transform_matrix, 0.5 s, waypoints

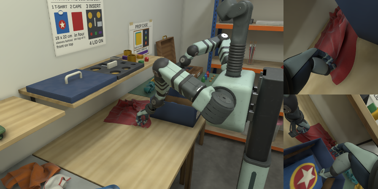R 445 -216 192, 0 0 -100, 97 26 0, 65, tips 13 1 104, 18 78 105, 3 78 105, -11 79 102. L 516 -17 11, 0 0 -100, -100 0 0, 0, tips 14 -37 102, 17 -49 104, 3 -49 104, -11 -46 102. Base. Camera -39 1008 693, 44 -81 -39, -88 -48 0
right matrix: -0.256 0.967 0.000 0.445 0.967 0.256 0.001 -0.216 0.001 0.000 -1.000 0.192; gripper: 0.065; thumb: 0.013 0.001 0.104; index: 0.018 0.078 0.105; middle: 0.003 0.078 0.105; ring: -0.011 0.079 0.102
left matrix: 0.004 -1.000 0.004 0.516 -1.000 -0.004 -0.003 -0.017 0.003 -0.004 -1.000 0.011; gripper: 0.000; thumb: 0.014 -0.037 0.102; index: 0.017 -0.049 0.104; middle: 0.003 -0.049 0.104; ring: -0.011 -0.046 0.102
base: 0.000 0.000 0.000

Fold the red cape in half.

right ring: -0.011 0.078 0.102
left matrix: 0.003 -1.000 0.005 0.512 -1.000 -0.003 0.000 -0.016 0.000 -0.005 -1.000 0.018; thumb: 0.014 -0.044 0.098; index: 0.017 -0.042 0.102; middle: 0.003 -0.047 0.103
base: 0.000 -0.001 0.000
